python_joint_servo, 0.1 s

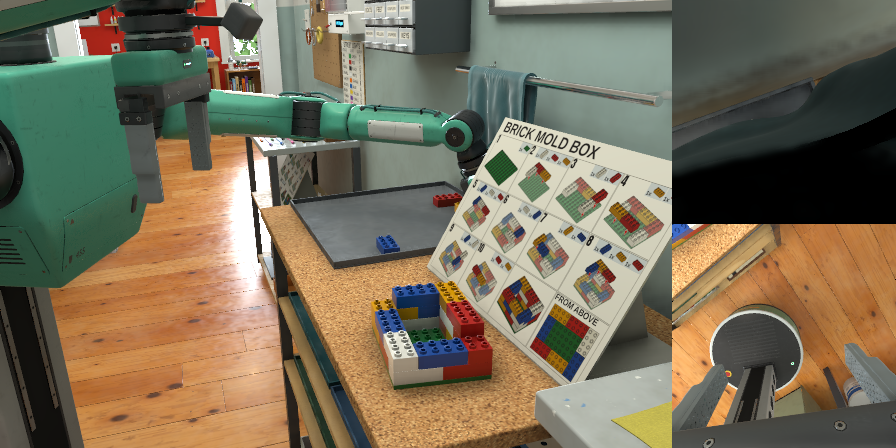R joints 127 58 -93 128 -57 100 -108, 382 -240 306, 0 0 -100, 0 -100 0, 110. L joints 72 51 -73 75 70 -67 20, 761 417 27, 40 -3 -92, -8 -100 0, 63. Torso joints 545. Base. Camera 649 -786 451, -18 92 -33, 98 18 -5
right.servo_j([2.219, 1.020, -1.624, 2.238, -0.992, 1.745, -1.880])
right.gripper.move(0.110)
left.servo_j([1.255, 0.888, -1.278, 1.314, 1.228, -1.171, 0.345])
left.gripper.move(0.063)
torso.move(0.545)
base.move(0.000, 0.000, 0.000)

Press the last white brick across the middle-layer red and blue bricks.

left.servo_j([1.255, 0.888, -1.278, 1.313, 1.229, -1.173, 0.343])
left.gripper.move(0.053)
